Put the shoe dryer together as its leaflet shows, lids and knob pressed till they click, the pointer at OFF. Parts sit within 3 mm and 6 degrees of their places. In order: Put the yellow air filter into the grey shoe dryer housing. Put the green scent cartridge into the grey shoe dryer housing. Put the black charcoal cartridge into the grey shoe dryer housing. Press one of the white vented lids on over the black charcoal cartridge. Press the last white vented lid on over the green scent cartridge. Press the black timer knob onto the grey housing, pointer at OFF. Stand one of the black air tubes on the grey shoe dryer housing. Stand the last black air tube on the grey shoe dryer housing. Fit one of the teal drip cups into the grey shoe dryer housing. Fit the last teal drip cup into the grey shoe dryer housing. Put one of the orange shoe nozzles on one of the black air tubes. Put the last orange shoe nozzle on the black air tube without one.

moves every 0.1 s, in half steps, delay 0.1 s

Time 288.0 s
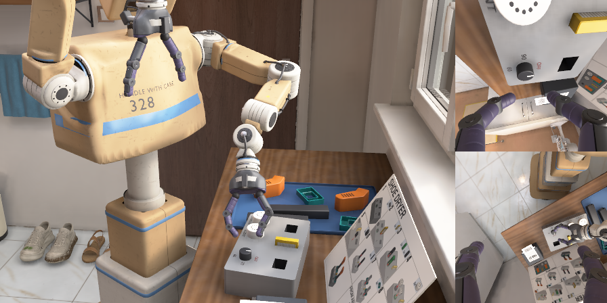C522 R464565510500600500565500576126t500426646i500574647e414508535 L511661521496576436596486477042t500530646i500471646e541590612

B503485513
B505475521
B507466529
B509458536
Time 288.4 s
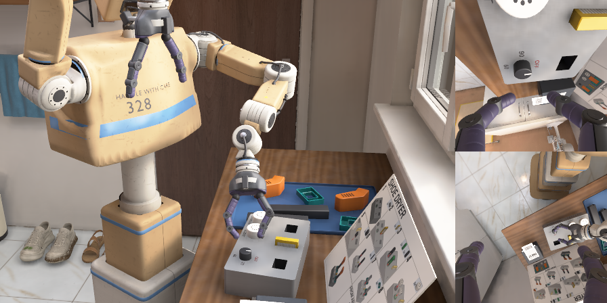C522 R465565505500600500562500579126t500426646i500574647e413508529 L512661518499576435597486482042t500530646i500471646e538590611

B510451542
B512446548
B514439553
B515435556
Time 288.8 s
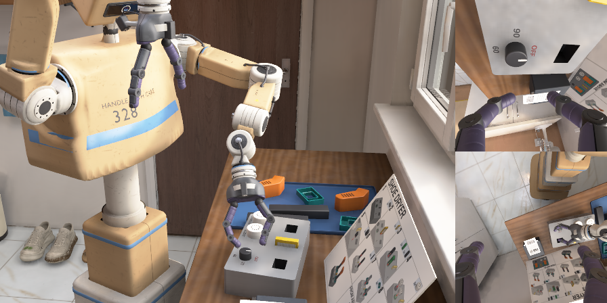C522 R467565490500600500551500586126t500426646i500574647e414508509 L513661509507576436599486494042t500530646i500471646e527591605

B516432559
B516432559
B516431560
B515432560
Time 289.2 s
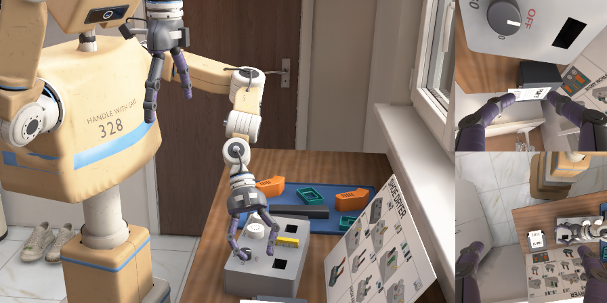C522 R475565470500600500536500593126t500426646i500574647e419508480 L516661497518576438598486512042t500530646i500471646e514591594

B515433558
B514437554
B513441551
B511448545
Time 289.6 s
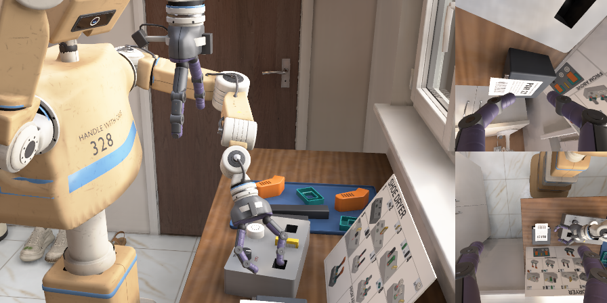C522 R485565453500600500519500598126t500426646i500574647e428508453 L521661486528576442595486528042t500530646i500471646e502591582

B510455539
B508462533
B506470526
B504479518
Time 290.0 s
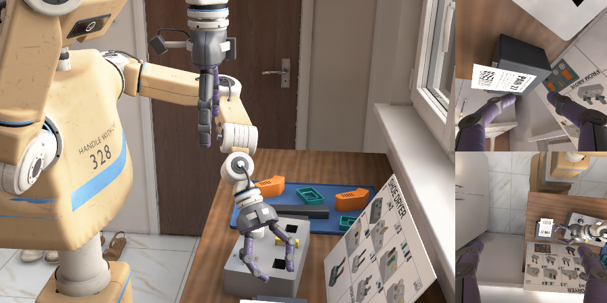C522 R493565443500600500509500600126t500426646i500574647e437508436 L525661480535576446591486538042t500530646i500471646e496590573

B502489509
hold
hold
hold
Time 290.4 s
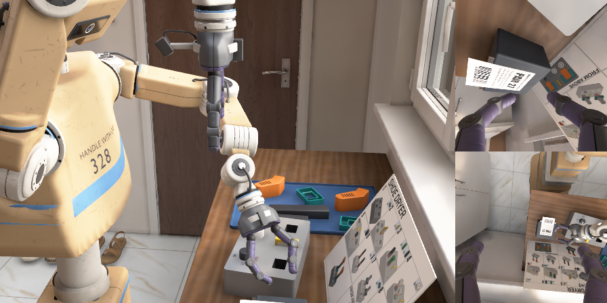C522 R495565441500600500506500600126t500426646i500574647e440508431 L526661479536576446590486540042t500530646i500471646e494590570

hold
hold
hold
hold
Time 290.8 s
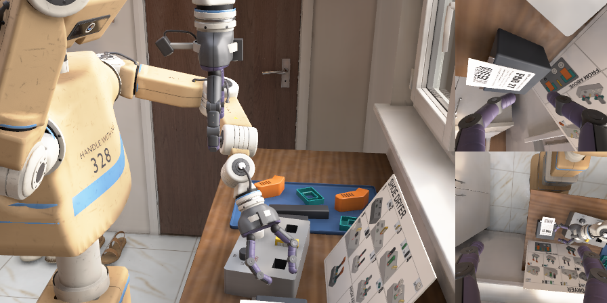C522 R495565441500600500506500600126t500426646i500574647e440508430 L526661479536576446590486540042t500530646i500471646e494590569

hold
L497480511497494502500t500508500i500492500
L498462524494484506500
L505454545488468516500t500506500
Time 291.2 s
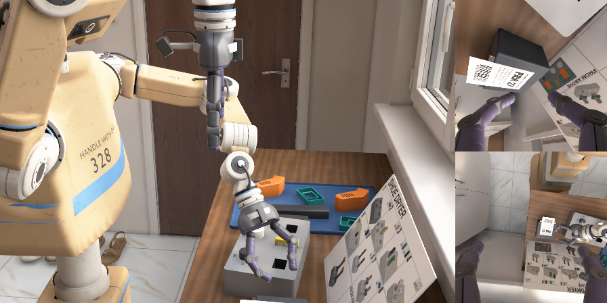C522 R495565441500600500506500600126t500426646i500574647e440508431 L526659480537576446589488543049t500533646i500468646e494590570

L515456565481452523500t500502500
L520464579474440527500
L520472583472436528500
L517480582470436529500
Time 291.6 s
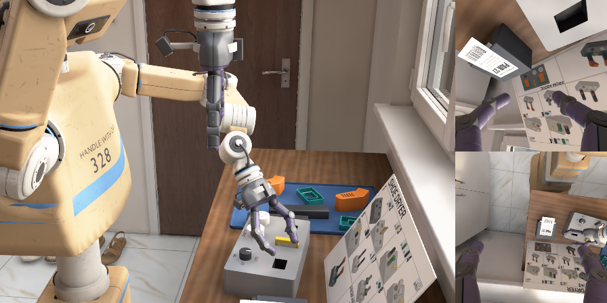C522 R495565441500600500506500600126t500426646i500574647e440508431 L530651494543575449568509572057t500537646i500463646e494589582

L515486582468436528500e481512567
L512490581467436526500e477512564
L507494579466436524500e474514559
L502498575466438524500
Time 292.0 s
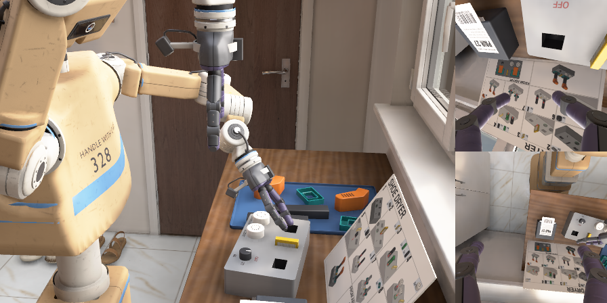C522 R495565441500600500506500600126t500426646i500574647e440508430 L533648511552572454525539589057t500537646i500463646e490592597

L499500574463438524500
L497500575460438523500
L496502574459438521500
L491506572458440520500
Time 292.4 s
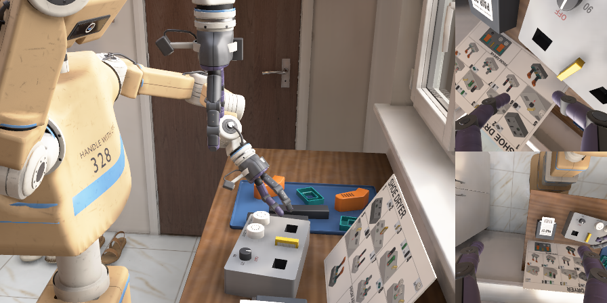C522 R495565441500600500506500600126t500426646i500574647e440508431 L533649528559570459478562575057t500537646i500463646e483596609

L489508569457442518500
L487508570456442516500
L484508569454442517500e441508555
L481510567453444515500e439504551
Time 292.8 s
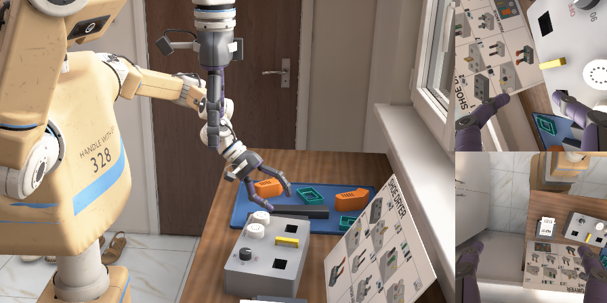C522 R495565442500600500506500600126t500426646i500574647e440508431 L531651543566566465444575535057t500537646i500463646e471600622

L479512568452444514500
L477516569451444512500
L476516567449444511500
L473518566448448509500
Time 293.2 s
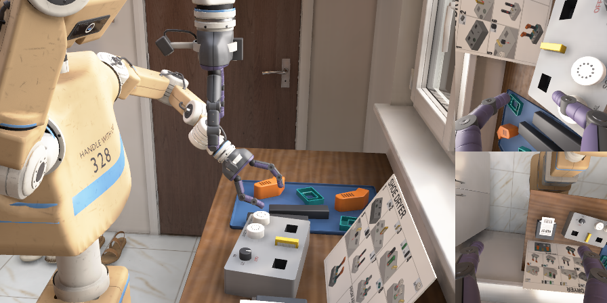C522 R495565442500600500506500600126t500426646i500574647e440508431 L527654558573562471432571481057t500537646i500463646e457601632

L472522567448448509500
L470526568445448509500
L469530566444448507500
L468538569443448505500
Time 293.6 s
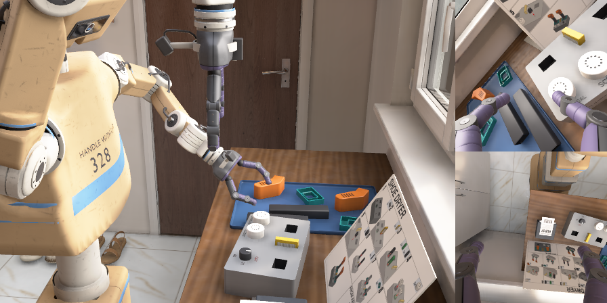C522 R495565442500600500506500600126t500426646i500574647e440508431 L522659572578558476444548433057t500537646i500463646e444600639

L468546569444450502500
L474556559445454501500
L484562548450458501500
L497556527466470501500
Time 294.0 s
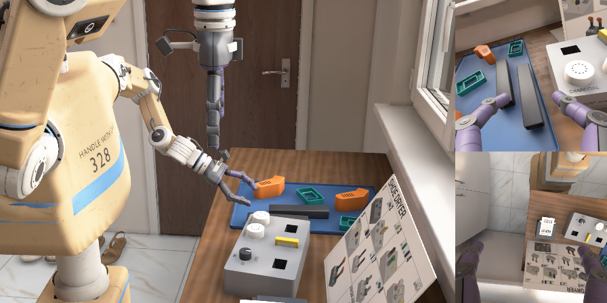C522 R494565442500600500506500600126t500426646i500574647e440508431 L516670586584552482472513405057t500537646i500463646e436601640

L506544510481484499500
L505524501493492500500e509520488
hold
hold
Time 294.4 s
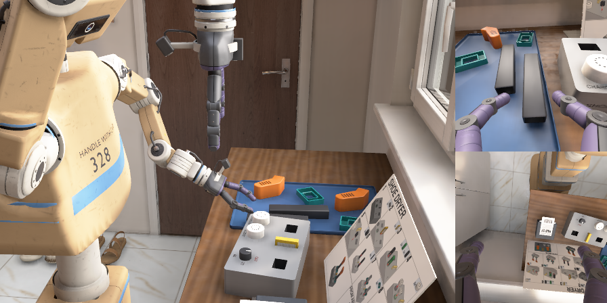C522 R495565442500600500506500600126t500426646i500574647e440508431 L517678589585550485483500401057t500537646i500463646e436608637

L498496497500500500500
hold
L501498497
L506508494
L513520490
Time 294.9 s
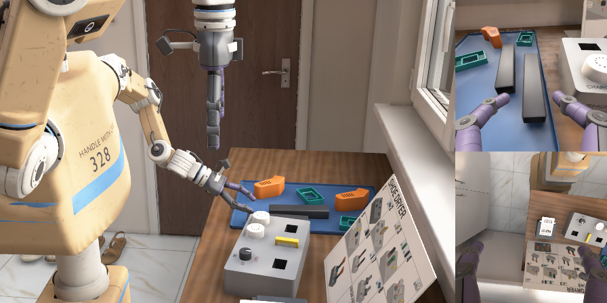C522 R495565442500600500506500600126t500426646i500574647e440508430 L517679589585550485483500401057t500537646i500463646e436608637

L520530491500498500500
L523534491
L518532494
L513524495t500494500i500506500
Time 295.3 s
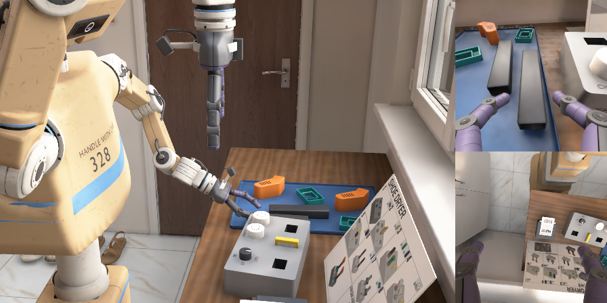C522 R495565442500600500506500600126t500426646i500574647e440508430 L521685588586550486484500401057t500537646i500463646e438614633

L507514496t500488500i500512500
L502504496t500488500
L499500498t500488500i500512500
Lt500499500i500501500
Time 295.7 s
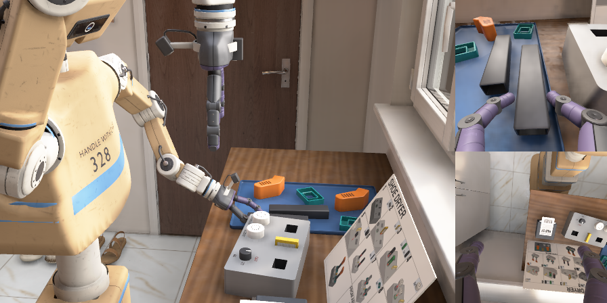C522 R495565442500600500506500600126t500426646i500574647e440508430 L524689587586550486484500401039t500528646i500472646e439617631

Lt500490496i500516495
Lt500479491i500531487
Lt500471487i500541480
Lt500473488
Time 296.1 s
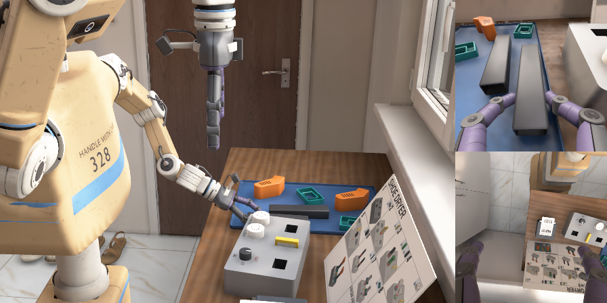C522 R495565442500600500506500600126t500426646i500574647e440508430 L524689587585550486484500401034t500524645i500474646e439617631

L497496495t500472488i500541480
L499494494
hold
L498496497
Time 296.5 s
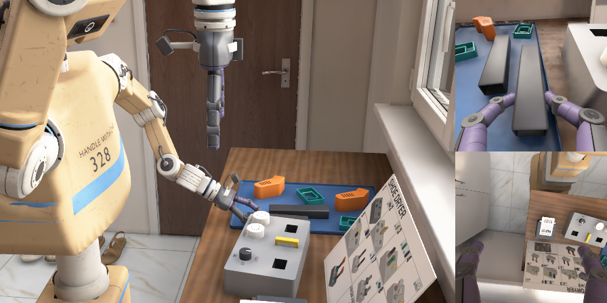C522 R495565442500600500506500600126t500426646i500574647e440508430 L524689587585550486484500401033t500524645i500474646e439617631

hold
hold
L499474498
L499448498504502500500
L501420495523514500500
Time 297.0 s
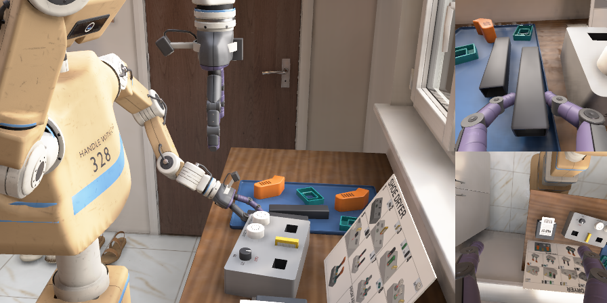C522 R495565442500600500506500600126t500426646i500574647e440508430 L524686587585550486484500401033t500524645i500474646e439616631

L505402488542526501500
L510396481556536500500
L513400474562542499500
L516408468563546501500
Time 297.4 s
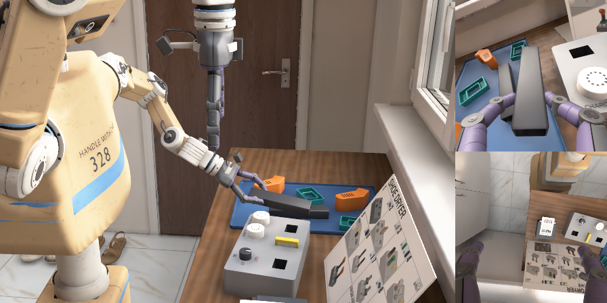C522 R495565442500600500506500600126t500426646i500574647e440508430 L525667584582555486465530411033t500524645i500474646e440604638

L519412461564548502500
L519422457563548501500e557464490
L519426450563550501500e579474477
L520434447561552502500
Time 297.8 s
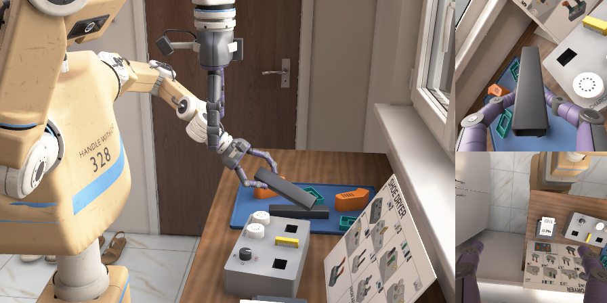C522 R495565442500600500506500600126t500426646i500574647e440508430 L529650576577562485441562449033t500524645i500474646e447595639

L521438444561552502500
L520446442559552503500
L519448436559554503500e606446420
L515454429557554502500e595418420
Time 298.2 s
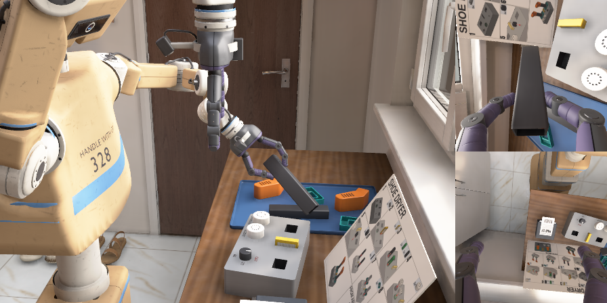C522 R495565442500600500506500600126t500426646i500574647e440508430 L534639564571569484431572504033t500524645i500474646e467590629

L510458425557556502500e581400416
L506464423554558501500e562396416
L503468422551558501500e546398411
L499474418549560502500e534406407
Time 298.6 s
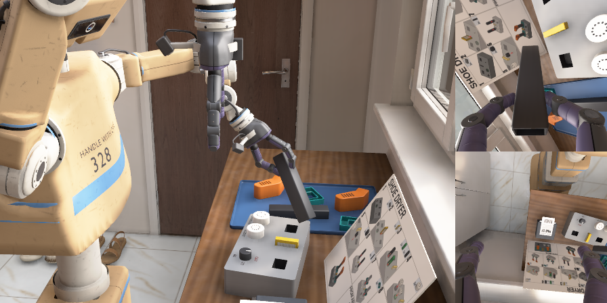C522 R495565442500600500506500600126t500426646i500574647e440508430 L536632548564575485444559558033t500524645i500474646e484572612

L494480418548560503500e526434409
L488488412547562501500e522454406
L483496411544562500500e515460406
L479506411542564501500e510470404
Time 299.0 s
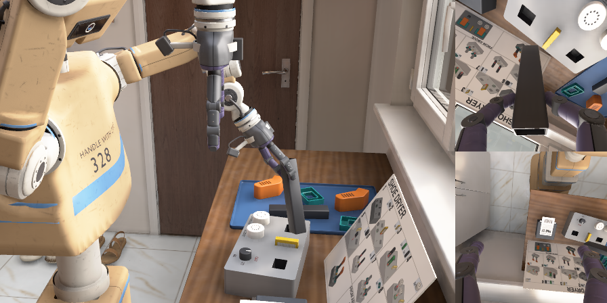C522 R495565441500600500506500600126t500426646i500574647e440508431 L535629531557581485478532592033t500524645i500474646e490556593

L472516412540564502500
L471528429533554502500
L473536446526544501500
L483534471514528501500
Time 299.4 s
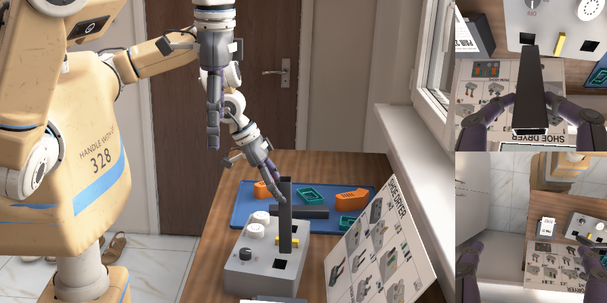C522 R495565441500600500506500600126t500426646i500574647e440508431 L530634514550586486519505598033t500524645i500474646e492552574

L490528487506512499500
L495514499502504499500
hold
L497498502
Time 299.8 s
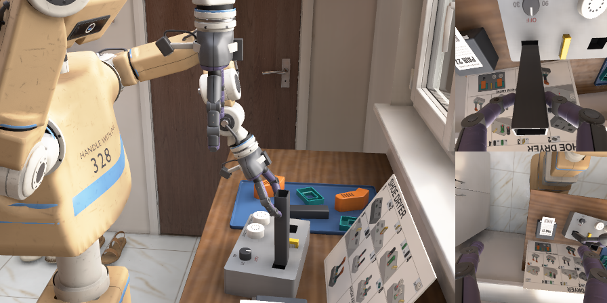C522 R495565441500600500506500600126t500426646i500574647e440508431 L529639511548587486529499596033t500524645i500474646e493556568

hold
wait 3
L498498504
hold
hold
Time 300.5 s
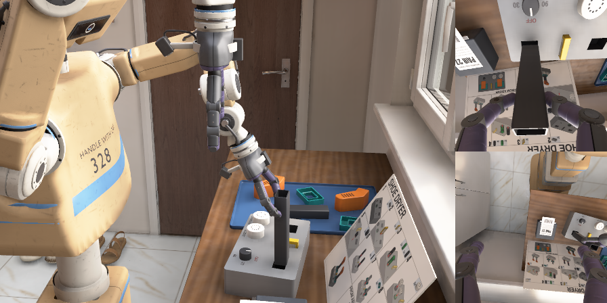C522 R495565441500600500506500600126t500426646i500574647e440508431 L529639511548587486529500596033t500524645i500474646e493556569

hold
L498498501498500501500
L497502502499500505500
L497506502499500505500
L497508502
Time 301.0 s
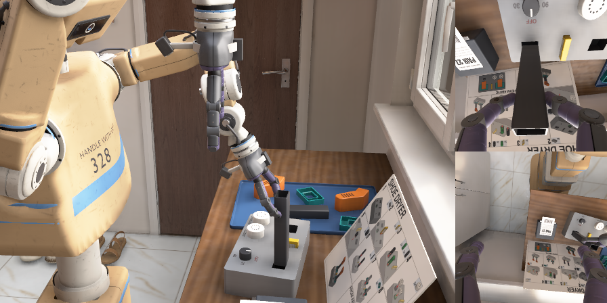C522 R495565441500600500506500600126t500426646i500574647e440508431 L529640511547587485529501596033t500524645i500474646e493556570

L497508502
L498508501
L498508501
L498508501
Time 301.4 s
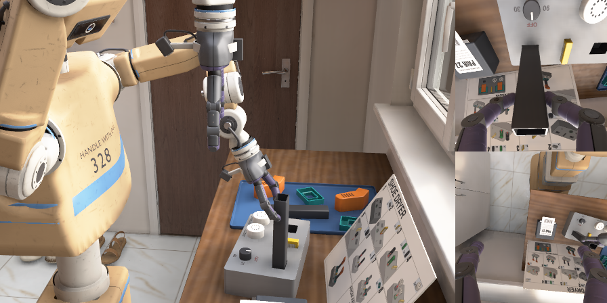C522 R495565441500600500506500600126t500426646i500574647e440508431 L529642511546588485529501596033t500524645i500474646e493558570

L497510502
L497510502
L497508499
L497508499
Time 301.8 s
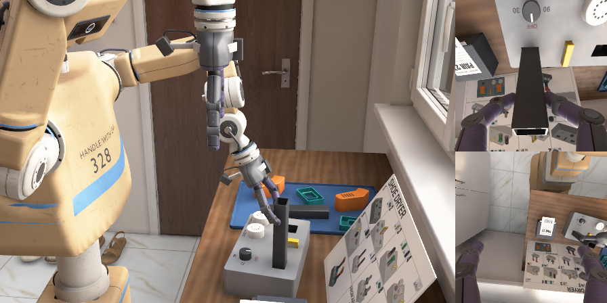C522 R495565441500600500506500600126t500426646i500574647e440508431 L529645512546588485529501596033t500524645i500474646e494560570

L497510502
L497510502
L498508501
L498508501
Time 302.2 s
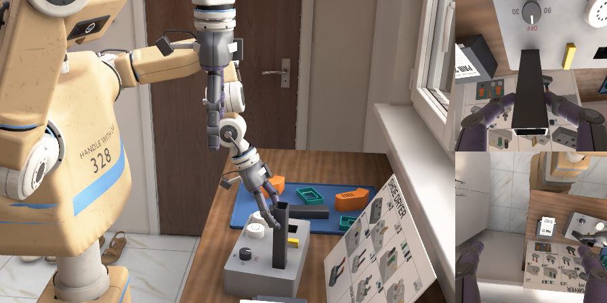C522 R495565441500600500506500600126t500426646i500574647e440508431 L528647511546588485529501596033t500524645i500474646e494562569

L498508501
L497508502
L496506500
hold
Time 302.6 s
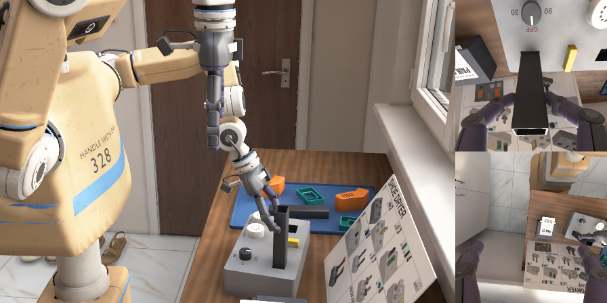C522 R495565441500600500506500600126t500426646i500574647e440508431 L529650512546588485529501596033t500524645i500474646e494563569

L498496501
hold
hold
hold
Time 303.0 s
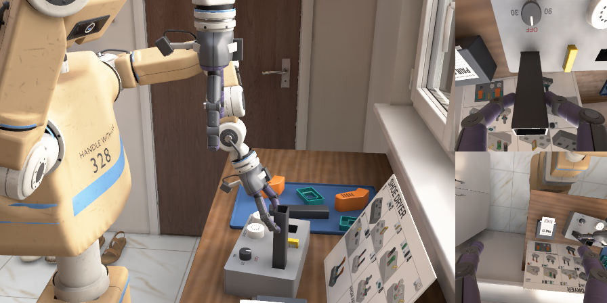C522 R495565441500600500506500600126t500426646i500574647e440508431 L529649512546588485529501596033t500524645i500474646e494563569

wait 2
Lt500486495i500523492
L497498499t500500499i500501500
Lt500502500i500498500
Lt500504500i500496500
L497498502t500507500i500493500
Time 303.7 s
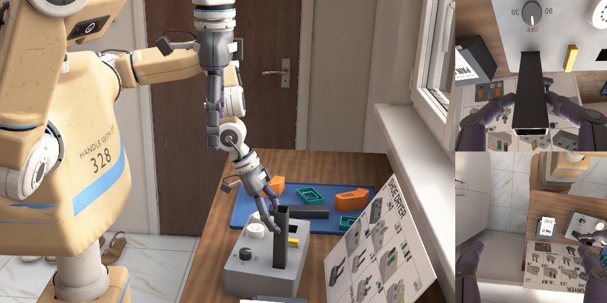C522 R495565441500600500506500600126t500426646i500574647e440508431 L529649511546588485529501596038t500527645i500472646e494563569

Lt500508501i500492501
Li500495501
Li500498500
L496488500
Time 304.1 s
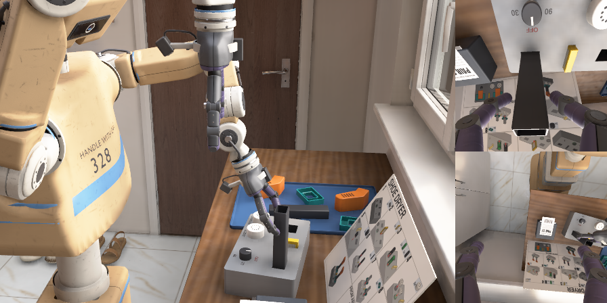C522 R495565441500600500506500600126t500426646i500574647e440508431 L529650511546588485529501596052t500534646i500465647e494563569

L492474502
L487452505t500503500i500497500
L481428511
L481426534
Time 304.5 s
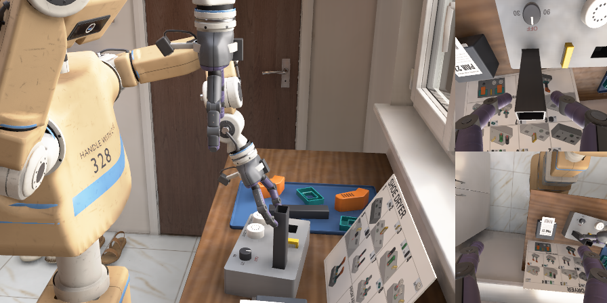C522 R495565441500600500506500600126t500426646i500574647e440508431 L527643512546588485529502596054t500536646i500465646e494560570

L485444571501496497500i500499500
L493474601500494496500e485482590
L501506615500492496500e485504601
L508528618500492496500e483526602
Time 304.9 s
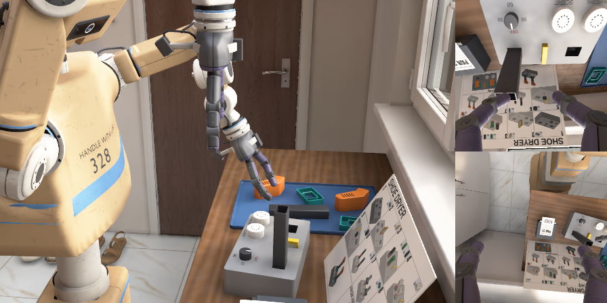C522 R494565441500600500506500600126t500426646i500574647e440508431 L525634527548586486526501597057t500537646i500463646e491552583

L509540615500492493500e479540600
L509546608500492493500e473546597
L509550603500492493500
L512552604500490493500
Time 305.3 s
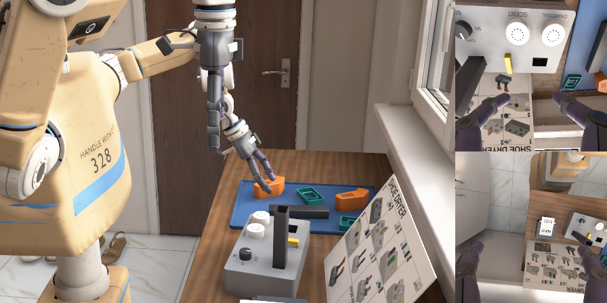C522 R495565442500600500506500600126t500426646i500574647e440508431 L528643551553584489520500598058t500538646i500463646e486559604

L512554601499490491500
L512558601499492491500
L514560600499492491500e434552573
L516560595498492492500e437544559
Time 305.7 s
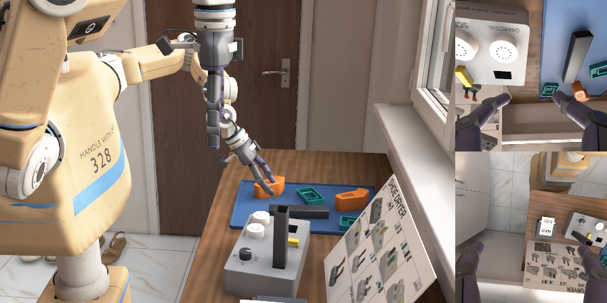C522 R495565442500600500506500600126t500426646i500574647e440508431 L531655573558581492514500599058t500538646i500463646e475572624

L517564594498492492500e443542542
L517566589499494491500
L517562578499494491500
L515558563
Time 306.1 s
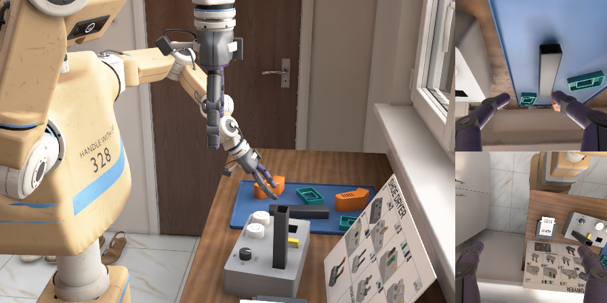C522 R495565442500600500506500600126t500426646i500574647e440508431 L534670593562578495508499600058t500538646i500463646e463580633

L513544539498498497500e495534499
L510526517498500497500
hold
L499500498
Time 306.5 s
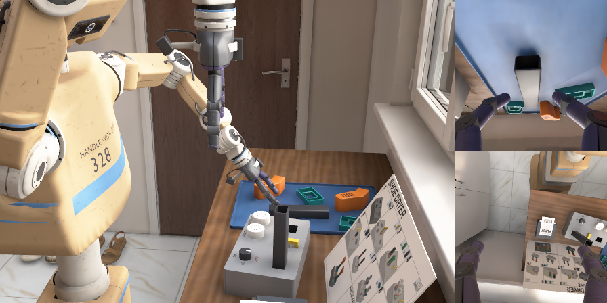C522 R495565442500600500506500600126t500426646i500574647e440508431 L537679601564577496507500600058t500538646i500463646e460586634

hold
L498496497
hold
L500498496
L506508494
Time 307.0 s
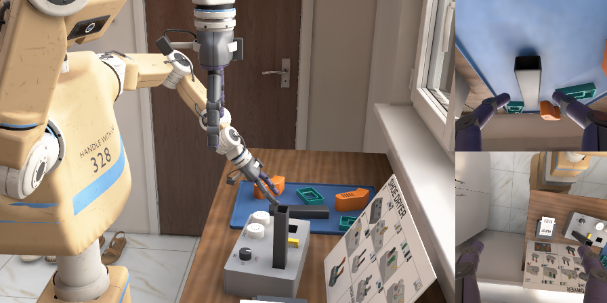C522 R495565442500600500506500600126t500426646i500574647e440508431 L537679601564577495507500600058t500538646i500463646e460587634

L512520493
L516532491502498499500
L515538494
L511534496
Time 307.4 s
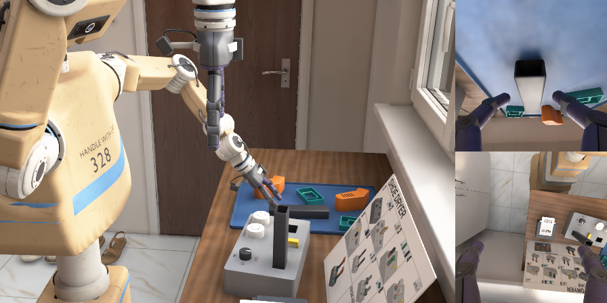C522 R495565442500600500506500600126t500426646i500574647e440508431 L540684600564577496506500600058t500538646i500463646e464590631

L508526498t500494500i500506500
L503514498t500488500i500512500
L502506499t500488500i500512500
Lt500488500i500512500
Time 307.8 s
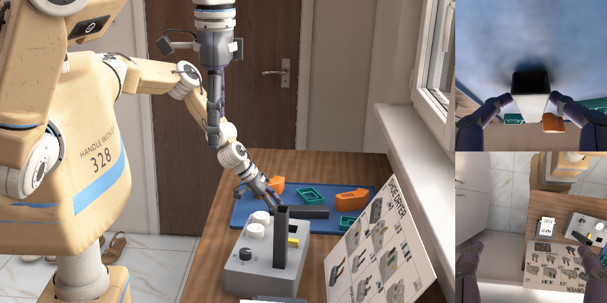C522 R495565442500600500506500600126t500426646i500574647e440508431 L542690600564577496506500600043t500530646i500470647e467594628

Lt500497499i500504499
L496496498t500487496i500519494
Lt500477490i500534484
L497492499t500472487i500541479
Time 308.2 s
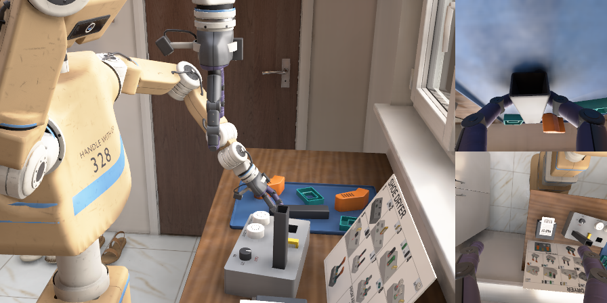C522 R495565442500600500506500600126t500426646i500574647e440508431 L542690600564577496506500600035t500525646i500474646e467594628

L497474499i500540480
L499452498502504499500t500472488i500541480
L499434494517522497500e493460516
L498424492532542495500e491454517
